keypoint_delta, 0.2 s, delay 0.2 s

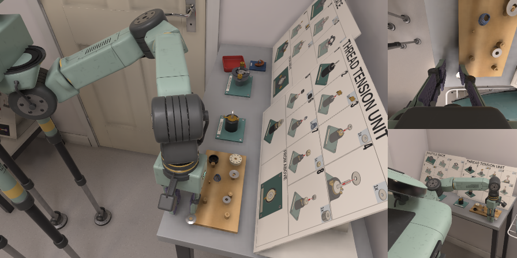R -31 500 283, -1 100 0, 96 1 -28, 29. Camera 529, -1 70 71, 100 2 0

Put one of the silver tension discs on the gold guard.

R500501498495500501503500498
